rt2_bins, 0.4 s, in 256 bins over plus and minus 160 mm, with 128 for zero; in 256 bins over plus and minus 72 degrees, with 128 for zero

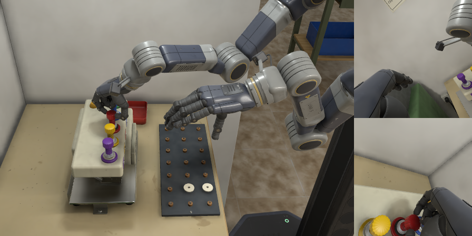R 644 -54 987, 0 0 -100, 80 -60 0, 15, tips 17 25 107, 17 68 108, 6 44 74, -9 40 65, -21 39 59. L 467 192 1137, 47 0 -88, -88 -1 -47, 96, tips 15 12 123, 21 -106 124, 4 -106 125, -13 -107 122, -28 -104 102. Base. Camera 610 819 1661, -13 -78 -62, -99 14 4

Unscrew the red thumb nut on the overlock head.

0 127 129 128 128 128 96 229 128 129 127 129 126 127 128 128 127 128 128 126 128 128 127 128 128 128 128 128 128 0 128 128 128 128 128 128 128 128 128 128 128 128 128 128 128 128 128 128
